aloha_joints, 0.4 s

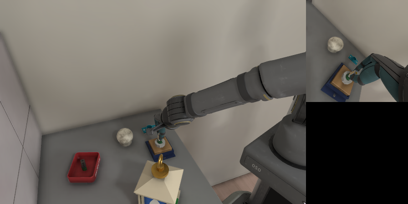R joints -20 41 -61 116 -6 32 84, 340 -304 66, 0 -4 -100, -35 -94 3, 0, tips 14 30 104, 13 48 105, 6 38 54. Torso joints 518. Base. Camera 672 115 580, -48 -66 -58, -81 59 -1
[-0.348, 0.718, -1.064, 2.031, -0.099, 0.557, 1.473, 0.01, 0.014, 0.030, 0.104, 0.013, 0.048, 0.105, 0.006, 0.038, 0.054, 0.518, 0.000, 0.000, 0.000]

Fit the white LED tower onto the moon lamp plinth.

[-0.334, 0.742, -1.042, 2.031, -0.086, 0.537, 1.482, 0.00, 0.017, 0.057, 0.090, 0.019, 0.022, 0.090, 0.006, 0.038, 0.053, 0.517, 0.000, 0.000, 0.001]
